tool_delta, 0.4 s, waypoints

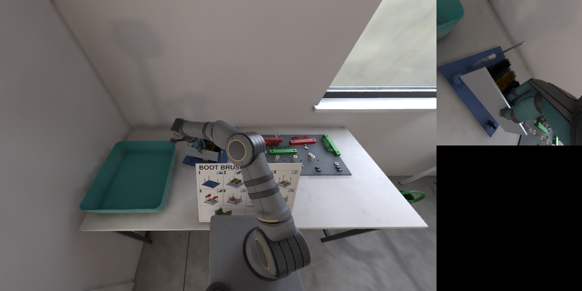R -88 612 477, 26 91 -33, 29 26 92, 1, tips 13 32 105, 20 44 105, 5 46 105. Base. Head 0 50. Camera 748, 0 77 64, 100 0 0

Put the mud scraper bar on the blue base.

R512508532500500500499t501513495i498492497m500495497 B500499500 E498499
